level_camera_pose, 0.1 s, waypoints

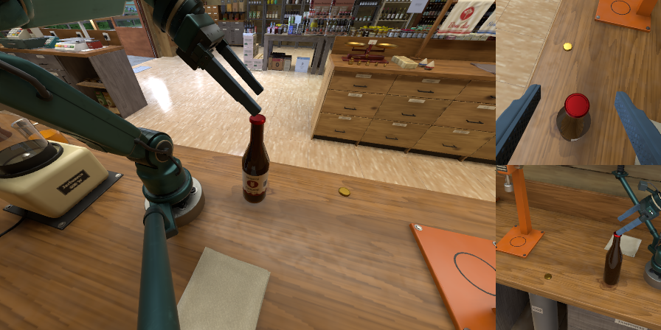R 13 117 300, 70 71 -8, -11 0 -99, 80. Camera 411, 0 69 72, 100 0 0
R503529325570571492489500401080

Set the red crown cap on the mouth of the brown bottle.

R502518325569572492489500401080
